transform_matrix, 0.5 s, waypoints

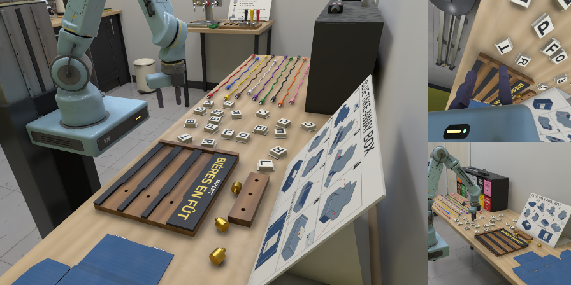R 430 12 134, 0 0 -100, 70 71 0, 42. Base. Camera 868 -736 473, -34 80 -49, 93 38 -4
matrix: -0.711 0.703 -0.004 0.430 0.703 0.711 0.005 0.012 0.007 0.000 -1.000 0.134; gripper: 0.042
base: 0.000 0.000 0.000

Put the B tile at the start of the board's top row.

matrix: -0.327 0.945 -0.001 0.431 0.945 0.327 0.008 0.115 0.008 0.001 -1.000 0.053
